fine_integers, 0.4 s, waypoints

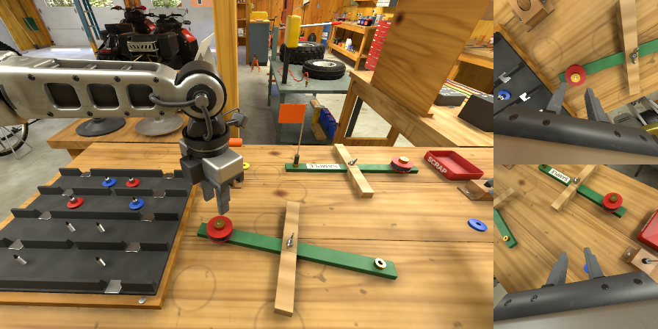R 447 -489 122, 37 46 -81, 78 -62 0, 32. L 398 71 116, 0 0 -100, -70 -71 0, 36. Base. Camera 126 3 413, 79 3 -61, 3 -100 0
44664,-48910,12249,-24847,-11964,-8102,3166,39833,7119,11566,29042,-11913,26,3606,0,0,0

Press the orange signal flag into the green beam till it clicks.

48358,-57396,11805,-28610,-2403,-11297,3166,39846,7120,11557,29032,-11930,25,3606,-2,-5,-1
